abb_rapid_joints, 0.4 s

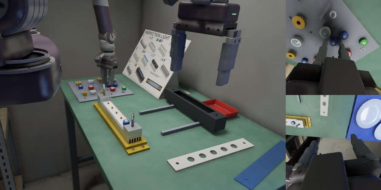R joints 25 9 17 110 0 44 -42, 369 -332 288, 0 1 -100, 28 -96 -1, 94. L joints 25 52 21 92 0 15 8, 416 351 32, 0 0 -100, 52 -85 0, 34. Torso joints 832. Base. Camera 81 -643 405, 44 81 -39, 89 -46 5
T_ROB_R: MoveAbsJ [25.2,9.3,16.9,109.9,0.4,44.0,-42.0], vmax, fine, tool0;
T_ROB_R: g_MoveTo 94.0;
T_ROB_L: MoveAbsJ [24.5,52.2,21.1,91.7,-0.5,15.1,7.6], vmax, fine, tool0;
T_ROB_L: g_MoveTo 33.7;
Set_torso [832.1];
Set_base [0.0,0.0,0.0];

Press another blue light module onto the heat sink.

T_ROB_L: MoveAbsJ [24.6,55.1,21.5,89.6,-0.5,13.8,7.5], vmax, fine, tool0;
